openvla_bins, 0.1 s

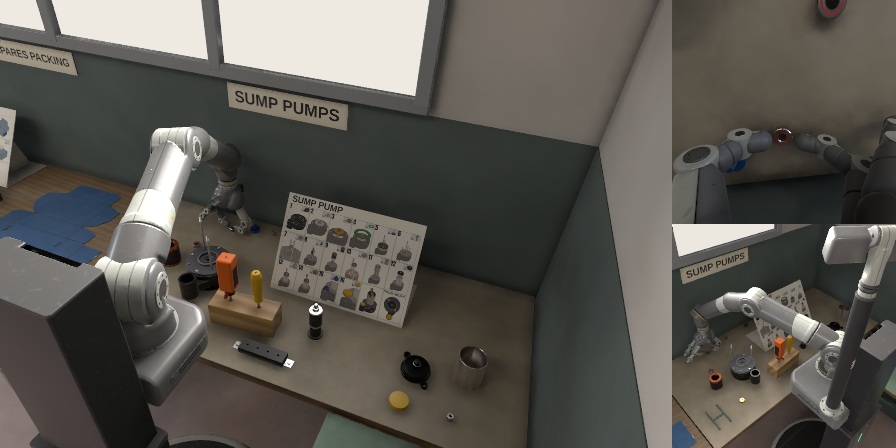R -370 12 1682, -4 81 59, -84 -35 42, 27, tips 0 -27 158, 30 125 157, 0 23 160, -30 123 159. Base. Camera 1029, 4 -81 -59

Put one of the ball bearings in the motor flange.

128 128 128 128 128 128 27 128 128 128 128 128 128 128 128 128 128 128 128 128 128 128
